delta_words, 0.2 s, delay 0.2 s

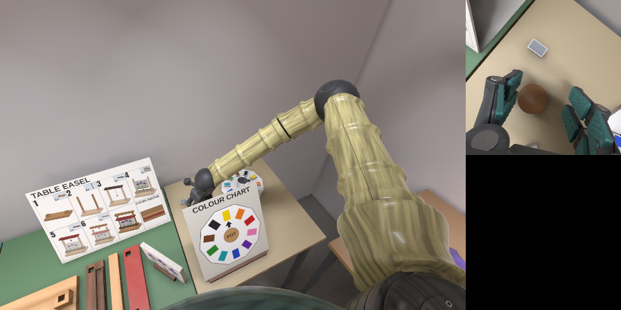R -154 829 564, -26 93 24, 69 0 72, 70. Base. Camera 889, 0 69 72, 100 0 0

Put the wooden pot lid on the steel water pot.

R left 10 down 5 near 8 ccw 3 B500500500
